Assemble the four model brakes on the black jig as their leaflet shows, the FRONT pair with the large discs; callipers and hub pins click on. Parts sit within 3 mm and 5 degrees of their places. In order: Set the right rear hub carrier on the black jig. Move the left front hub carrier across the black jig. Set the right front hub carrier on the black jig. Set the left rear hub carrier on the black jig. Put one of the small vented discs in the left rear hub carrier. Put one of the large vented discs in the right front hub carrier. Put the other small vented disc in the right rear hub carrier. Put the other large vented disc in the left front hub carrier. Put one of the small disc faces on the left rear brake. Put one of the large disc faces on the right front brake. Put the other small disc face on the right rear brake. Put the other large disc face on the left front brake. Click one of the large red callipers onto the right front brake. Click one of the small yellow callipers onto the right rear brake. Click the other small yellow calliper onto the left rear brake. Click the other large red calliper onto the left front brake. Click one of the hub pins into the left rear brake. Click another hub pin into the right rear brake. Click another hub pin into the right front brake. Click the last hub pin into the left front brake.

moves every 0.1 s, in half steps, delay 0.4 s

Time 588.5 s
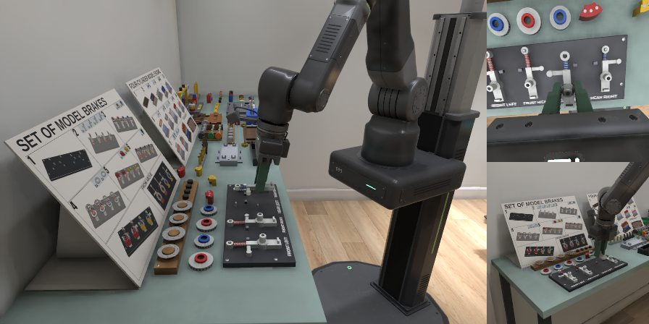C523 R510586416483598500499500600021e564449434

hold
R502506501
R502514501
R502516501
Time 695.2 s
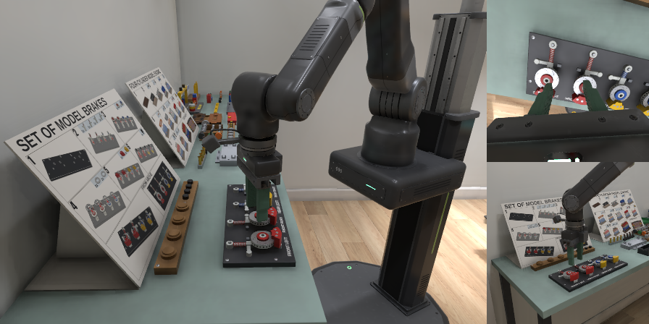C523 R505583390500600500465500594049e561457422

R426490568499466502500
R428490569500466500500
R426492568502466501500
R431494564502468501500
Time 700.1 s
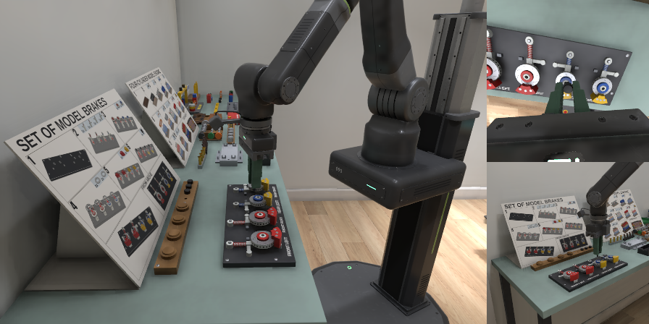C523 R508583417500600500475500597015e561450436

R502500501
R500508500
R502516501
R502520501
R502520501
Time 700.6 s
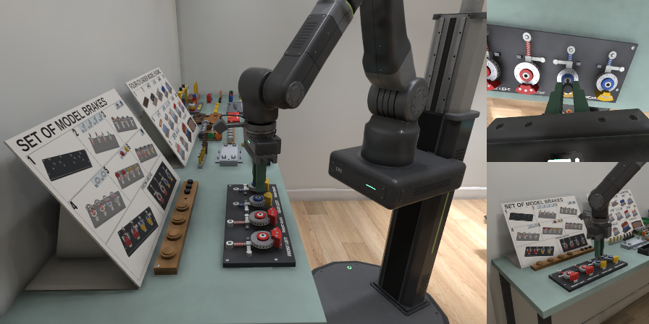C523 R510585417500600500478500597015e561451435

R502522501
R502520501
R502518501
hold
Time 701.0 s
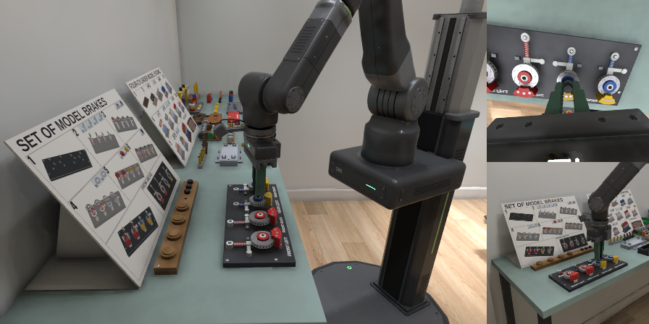C523 R510587416499600500478500597015e559452434

R503504502
R503496502
R503492502
R502490501
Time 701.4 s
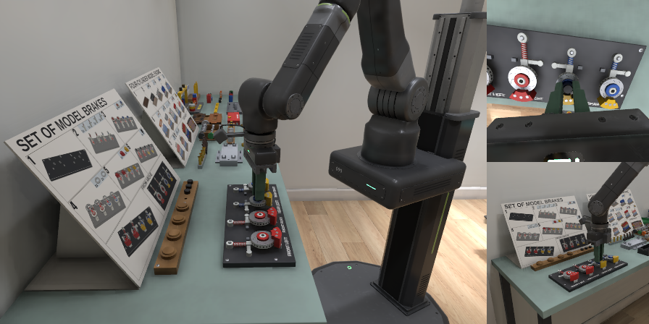C523 R510590416499600500478500597015e557454432

R502492501
hold
hold
R502500501
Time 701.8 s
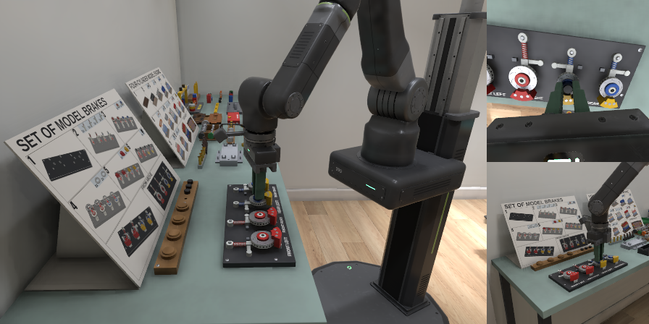C523 R510589416499600500478500597015e558453433

R502504501
R502506501
R502506501
hold
hold
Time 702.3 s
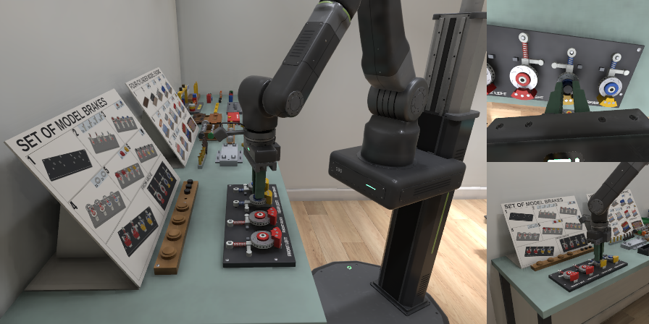C523 R510589416500600500478500597015e558453433

hold
hold
R503500502500500500510
R503500502500500500509
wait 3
R500500500
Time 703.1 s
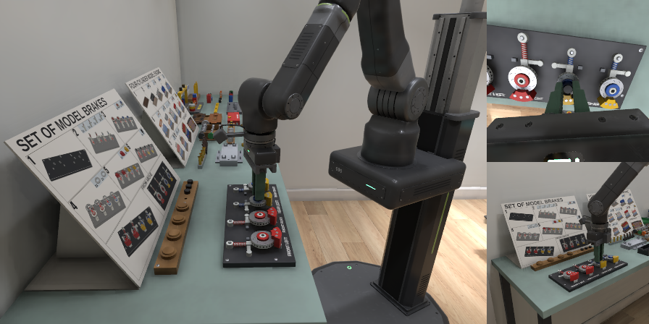C523 R510590416500600500478500597015e558453432

hold
hold
hold
R501476503
R492454505500496500500
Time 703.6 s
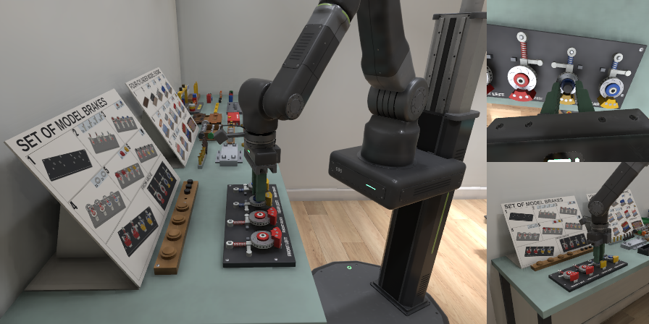C523 R510590416500600500478500597024e557454432

R463456515500480500500
R431470526500466500500
R413484532500460500500
R410490532500456500500
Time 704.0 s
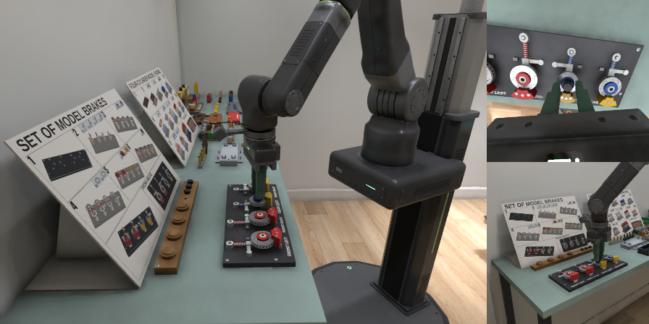C523 R510587417500600500477500597024e559453433

R409492534500454500500
R409492534500454500500
R409492534500456500500
R415496533501458503500
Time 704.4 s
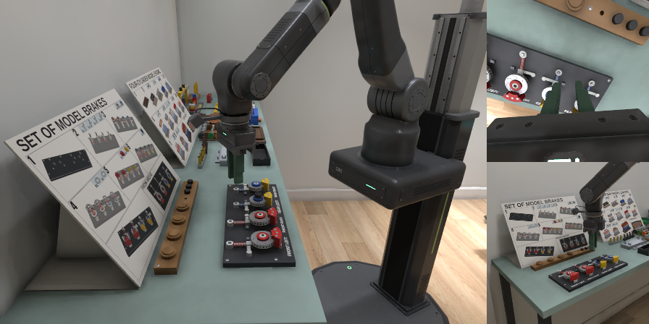C523 R494581422500600500453500588024e555453438

R436508525501468503500
R461520514500480500500
R482516506500490500500
hold
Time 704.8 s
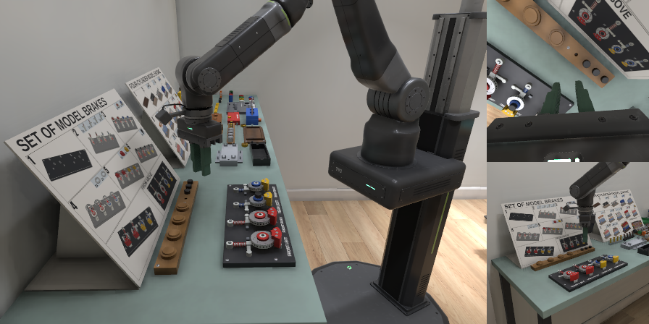C523 R473580429501600500425501567024e543459441

hold
hold
hold
R502518501
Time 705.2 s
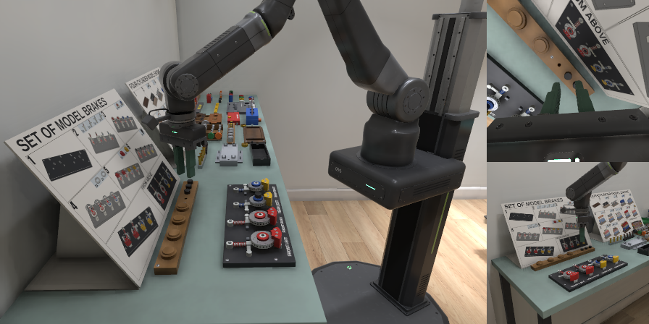C523 R465583432501600500417501556024e536465442

R500536500
R500542500
R500538500
R502532501
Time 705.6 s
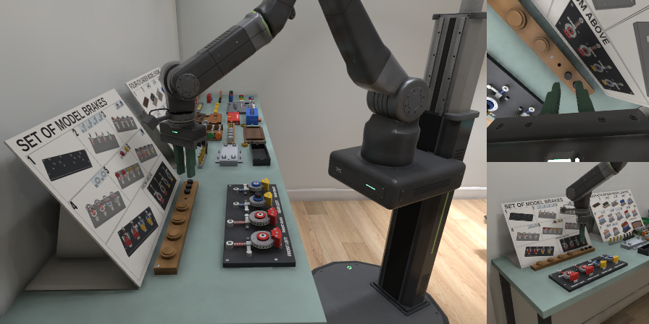C523 R465583432500600500417500556024e536465442

R502526501
R503514499
hold
hold
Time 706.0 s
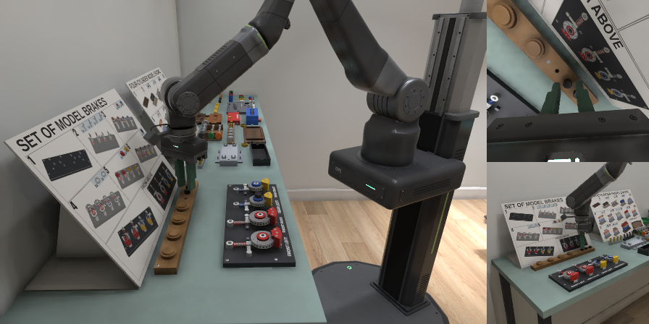C523 R465592432500600500417500556024e532470441

R502498501
R502498501499500502476
hold
hold
hold
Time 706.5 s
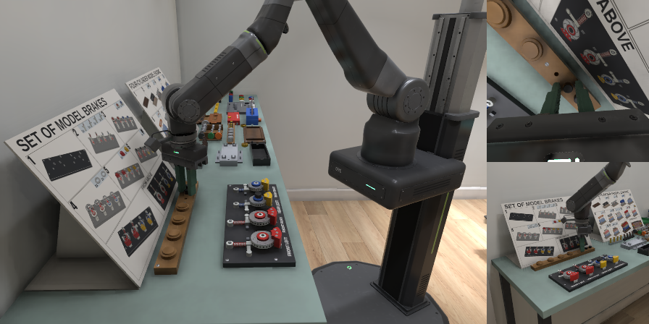C523 R465595432500600500417500556024e531472440

hold
hold
R502494501
R502476501
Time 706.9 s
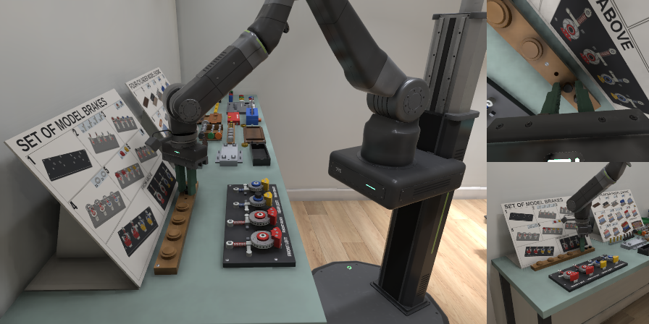C523 R465595432500600499417500556015e531471440

R509456501500504500500
R534448502500516500500
R562452505501530498500
R583468506501538498500
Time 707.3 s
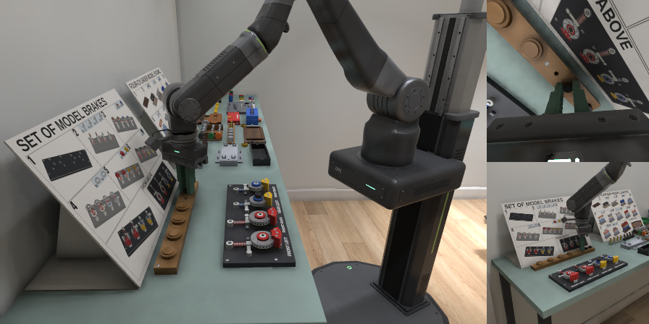C523 R465594432500600500417500556015e531471441

R594486507500544500500
R598492508500548500500
R598492508501548498500
R598492508501546498500
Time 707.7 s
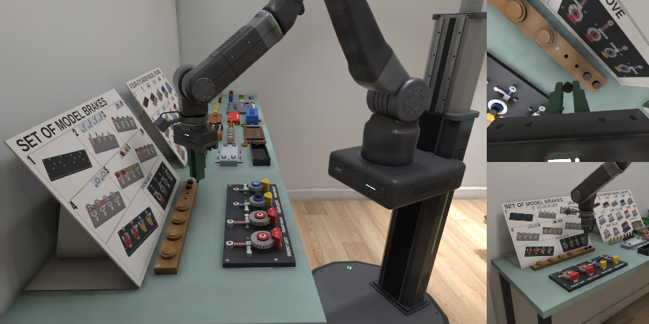C523 R474584433500600500427500569015e539462443

R594494507498544499500
R571506506498534499500
R545520504501520498500
R520516502501510498500
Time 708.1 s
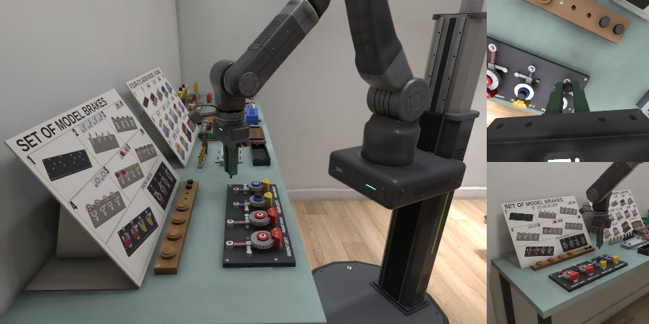C523 R496582435500600500457500590015e552453444

hold
hold
hold
R502508501
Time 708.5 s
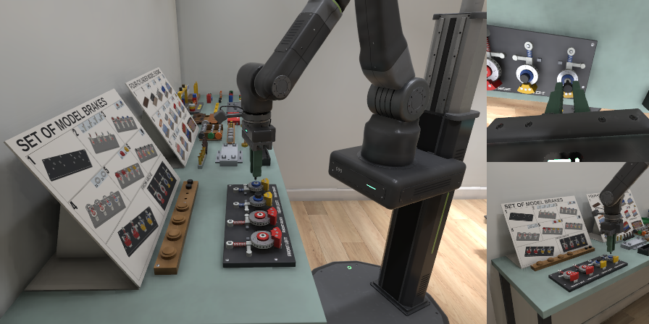C523 R509585436500600500477500597015e559448444

R503518499
R503520499
R502520501
R502522501
R502522501
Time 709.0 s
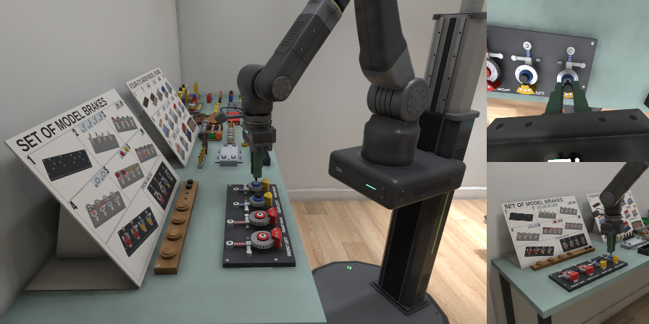C523 R509585436500600500478500598015e558449444

R502518501
hold
R502504501
R502498501
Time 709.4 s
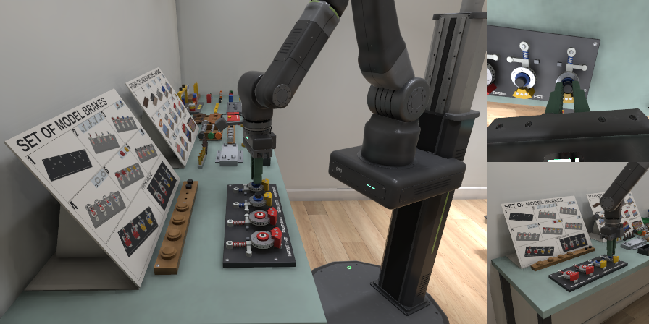C523 R509589435500600500478500598015e556451442

R502494501
R502490501
hold
hold
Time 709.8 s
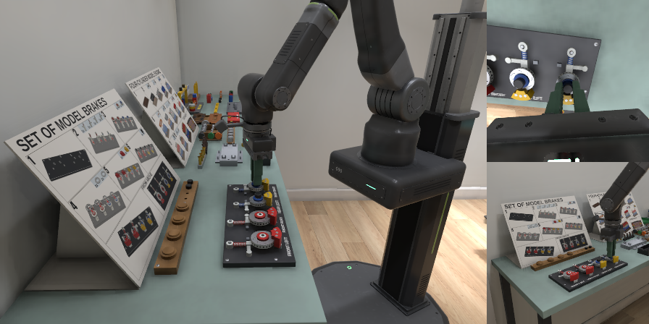C523 R509590435500600500478500598015e555451442

hold
R502504501
R502508501
hold
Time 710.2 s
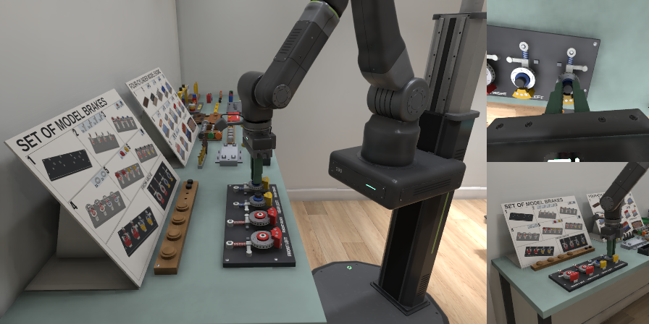C523 R509589435500600500478500598015e556451443

hold
R502500501499500502510
R502500501500500500509
R502500501500500500500
hold
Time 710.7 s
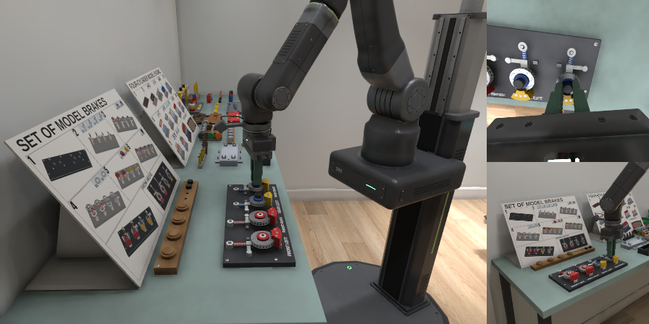C523 R509590436500600500478500598015e555451442

hold
hold
hold
hold
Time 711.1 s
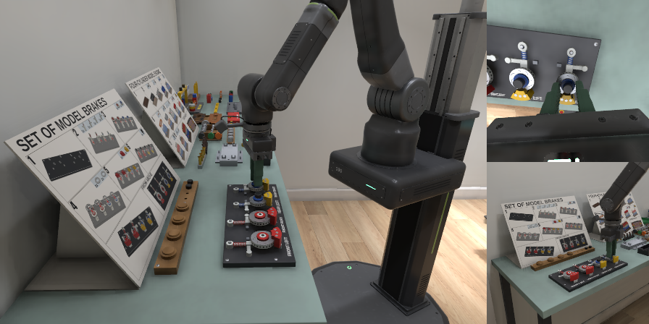C523 R509590436500600500478500598025e555451442

R500478500500498500500
R493458503500496500500
R466458505500482500500
R433470506500466500500
R414482507500458500500
R409490508500456500500
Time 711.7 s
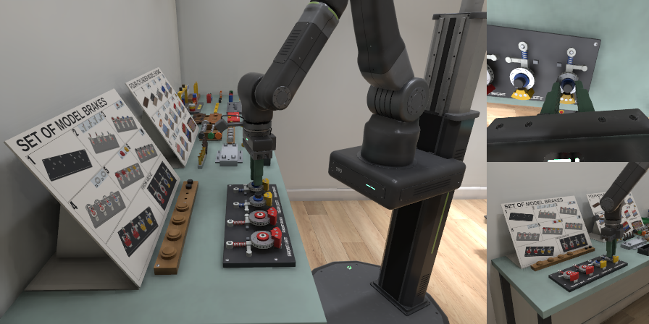C523 R509588435500600500477500597024e556450443

R409492508500456500500
R409492508502454501500
R410494509501454503500
R415496509499458502500
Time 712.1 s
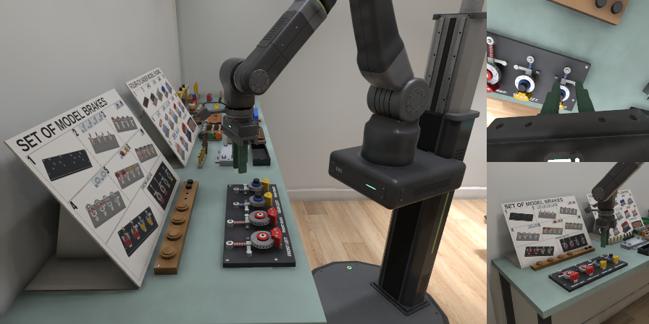C523 R496581437500600500456500590024e554451446

R438508507500468500500
R463520503500480500500
R483514501
R497504501501498503500
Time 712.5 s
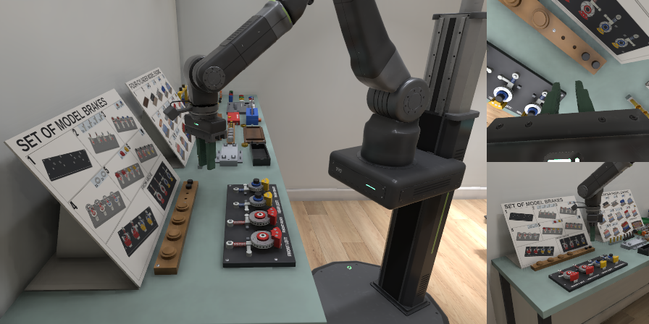C523 R475580438500600500428500569024e543458446

hold
R503498499
R500502500
R502518501
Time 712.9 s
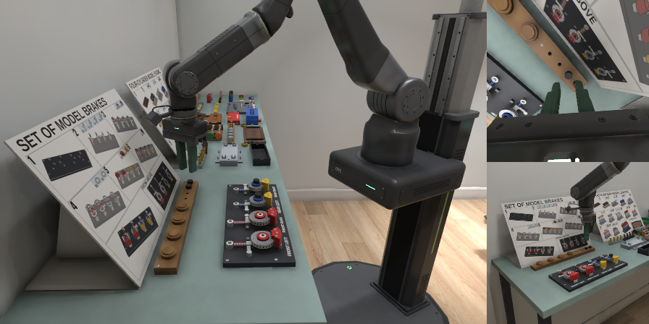C523 R465583439501600500417501556024e536464446

R502534501
R501540498
R501538498
R502534501
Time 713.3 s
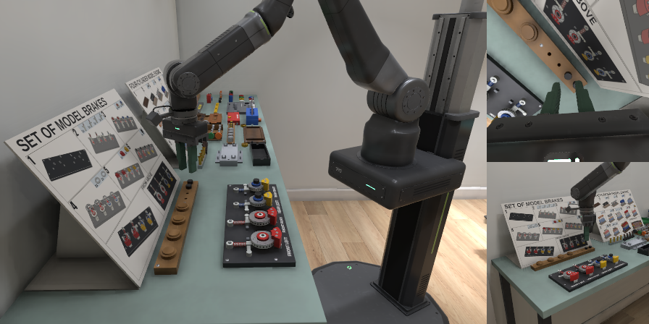C523 R465583439500600500417500556024e536464446

R502526501
R502514501
hold
hold
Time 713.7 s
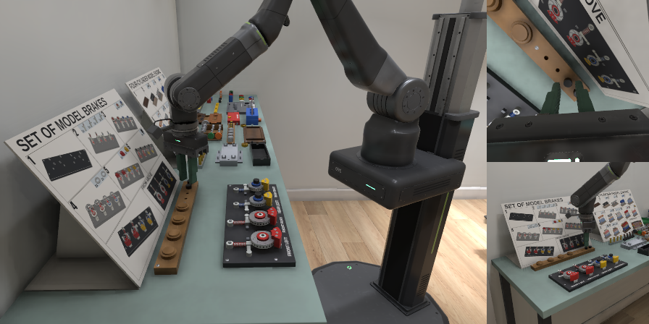C523 R465592439500600500417500556024e532469444

hold
R503498499500500500476
hold
hold
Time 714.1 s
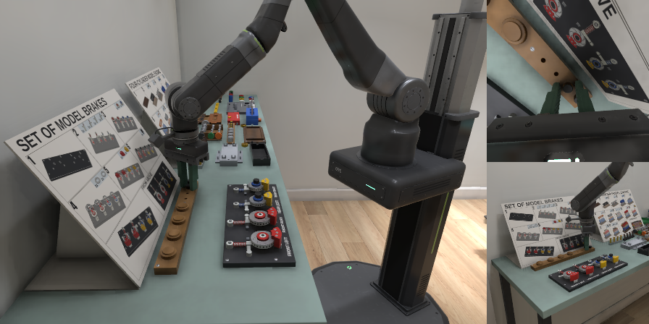C523 R465595439500600500417500556024e530471444

hold
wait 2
R503484499
R504460498
R518448485500508500500
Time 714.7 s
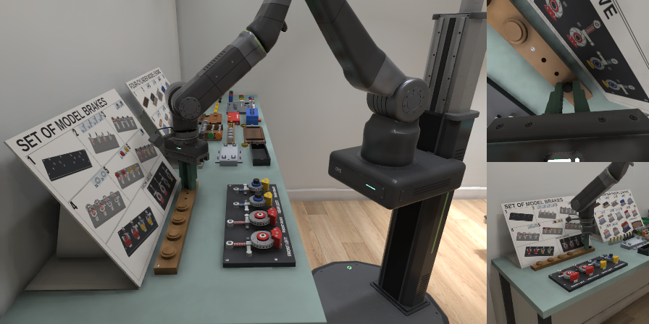C523 R465595439500600500417500556015e530471444

R542452462500520500500
R563464442500530500500
R574480432500534500500
R577492430500536500500
R577494430498536499500
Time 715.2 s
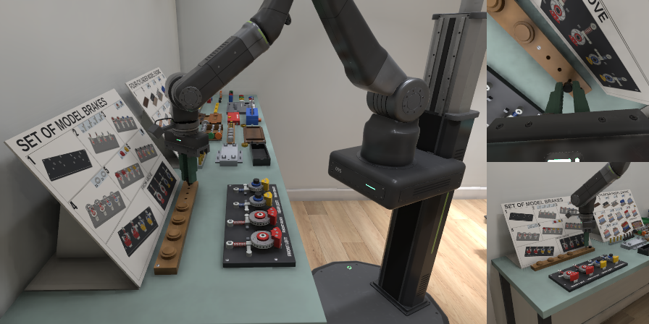C523 R467588438500600500419500558015e534466444

R577494430498536499500
R577494430500538500500
R580492429500538500500
R579494431498536499500
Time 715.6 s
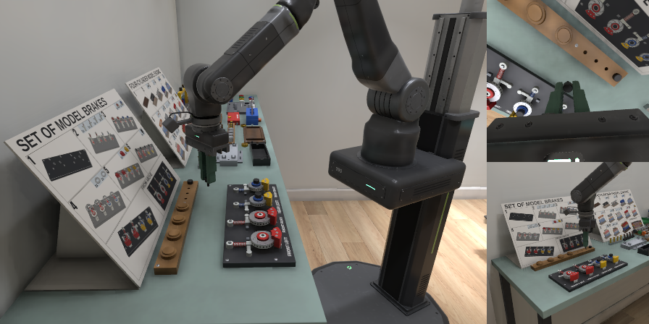C523 R482584423499600501436499577015e546459438

R566502442498530499500
R546516458498522499500
R525520478498514499500
R511510493
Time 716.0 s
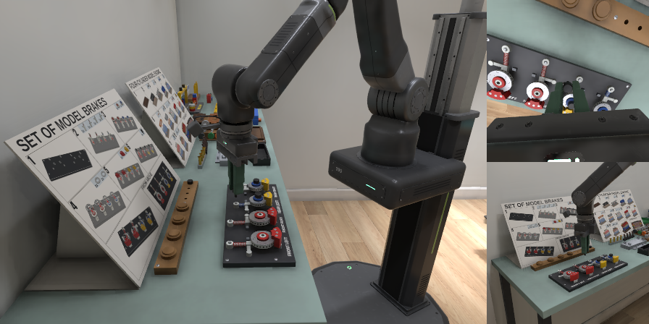C523 R499582407499600501460499592015e557455431

hold
hold
hold
R499508502
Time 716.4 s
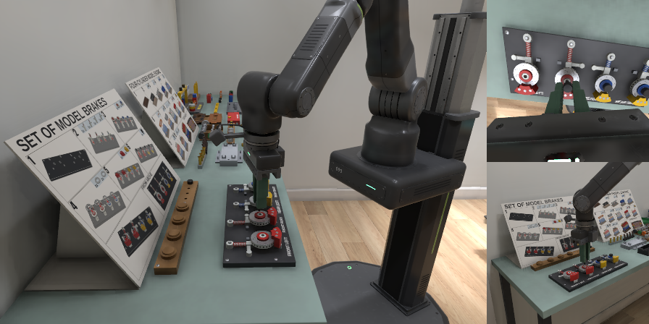C523 R510585398500600500477500597015e562455426

R501516503
R501518503
R501520503
R502524501
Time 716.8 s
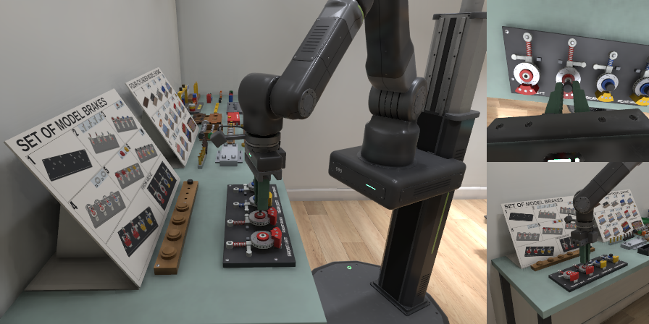C523 R510585397500600500478500597015e562455425

R502524501
hold
hold
R502506504
